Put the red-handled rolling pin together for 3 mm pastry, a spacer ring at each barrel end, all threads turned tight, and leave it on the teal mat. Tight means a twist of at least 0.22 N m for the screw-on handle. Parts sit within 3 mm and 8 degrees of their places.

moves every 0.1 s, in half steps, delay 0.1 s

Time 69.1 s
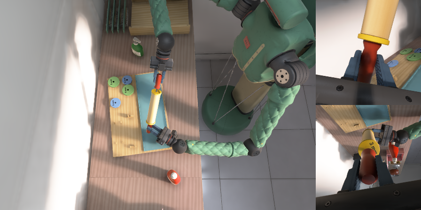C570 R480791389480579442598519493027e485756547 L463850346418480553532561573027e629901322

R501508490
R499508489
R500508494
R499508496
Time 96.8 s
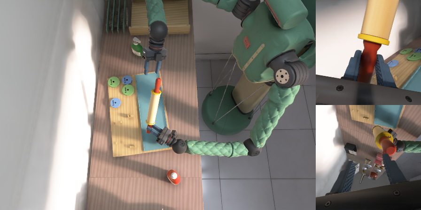C570 R472776394480578441584544530053e483767548 L463850346418480553532561573027e629901322

hold
hold
L501500503497500501500
R502498501 L498504506491498501500
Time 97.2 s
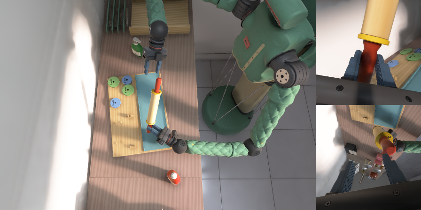C570 R473776394480578441584545530053e483767548 L463850346418480553532561572027e629901322

L494506513482494503500
L491506520476492503500
L486506531471490505500
L481506538467490506500
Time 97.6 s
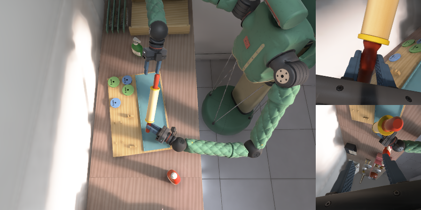C570 R473776394480578441584544530053e483767548 L461853349416486552527572563027e629899320

L481504540463492503500
L482504536461492502500
L487512527463494503500
L491522522463496505500
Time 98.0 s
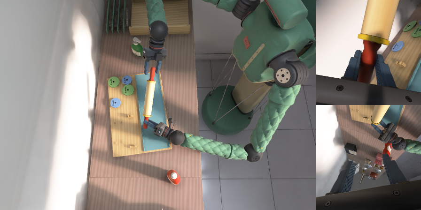C570 R473776394480578441584545530053e483767548 L457855356413498549521588542027e626893312

L494530511463496503500
L499540502463496503500
L504550493463498503500
L507558485466498502500
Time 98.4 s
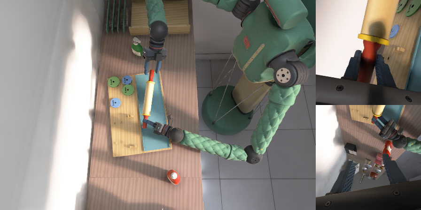C570 R473776394480578441584545530053e483767548 L455862358411508545519596519027e625890309

L508556482468498500500
L510550482473500500500
L508540488481500500500
L506532494487500500500
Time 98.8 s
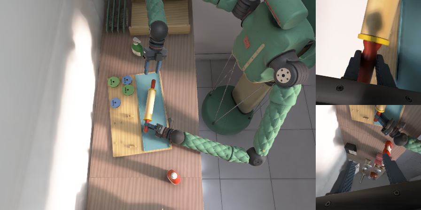C570 R473776394480578441584545530053e483767548 L457875354411519541518598492027e628887306

L506524496494500500500
L505522497496500499500
L506518500500498494500
L508512501502496488500
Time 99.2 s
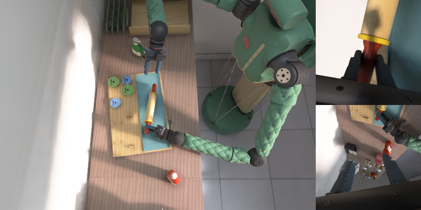C570 R473776394480578441584545530053e483767548 L457882352411523540518597486027e629887305

L511510499503492478500
L515510499505488472500e482518524
L518510497507484466500
L517512499508484463500
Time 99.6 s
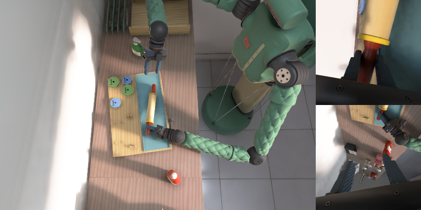C570 R473776394480578441584545530053e483767548 L459885352413537534535593489027e629889307

L517510499508486463500
L519512500510486463500
L519514500510486463500
L519512500510486463500
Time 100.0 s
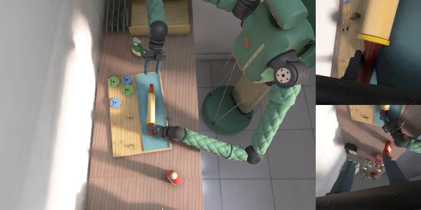C570 R473776394480578441584545530053e483767548 L463888351423557527559581499027e625890309

L518510502511488466500
L516510501509490471500e463494509
L512504502509494480500
L508502502504496487510
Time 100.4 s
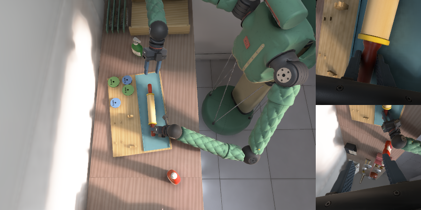C570 R473776394480578441584545530053e483767548 L466891351436572525576565508027e620887308

L506500502502498494504
hold
hold
hold
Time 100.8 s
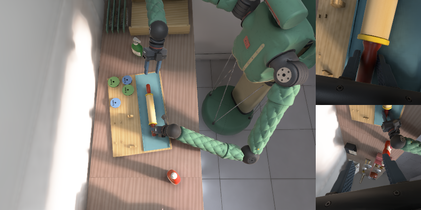C570 R473776394480578441584545530053e483767548 L466892351438575525578561510031e618887309

hold
L509488499
L518476495
L533454490500502494500
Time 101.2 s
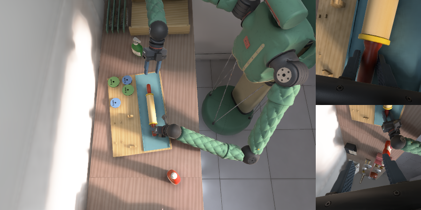C570 R473776394480578441584544530053e483767548 L467891351438575525578561510031e619887308

L542436486498504487529
L545420485498506480500e472456470
L539426490499506477500e459458476
L528440497498506480500
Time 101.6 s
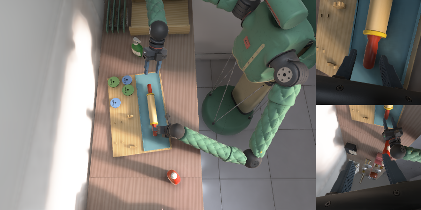C570 R473776394480578441584545530053e483767548 L475878348447580526584553507054e619880302

L520462498498504487500
L511482499
L506492502501500498500
L503494503
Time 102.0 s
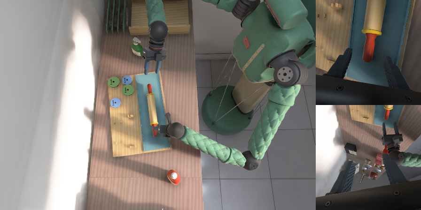C570 R473776394480578441584544530053e483767548 L478872347454585527588546505060e615875298

hold
hold
hold
hold
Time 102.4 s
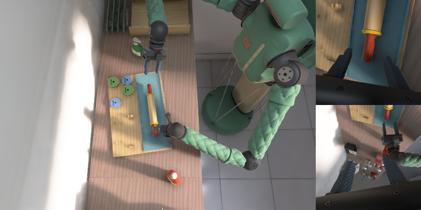C570 R473776394480578441584545530053e483767548 L478871347454585527589546505060e615875298

hold
hold
hold
hold
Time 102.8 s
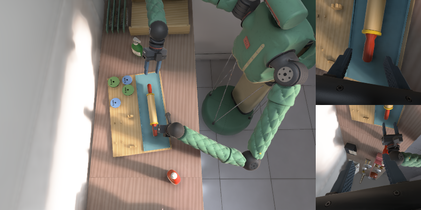C570 R473776394480578441584545530053e483767548 L478871347454585527589546505060e615875298

hold
hold
hold
hold
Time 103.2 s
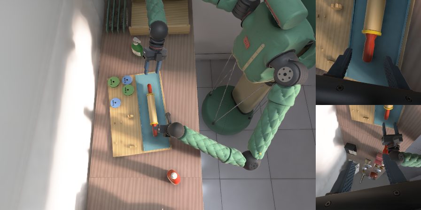C570 R473776394480578441584545530053e483767548 L478871347454585527589546505060e615875298

done
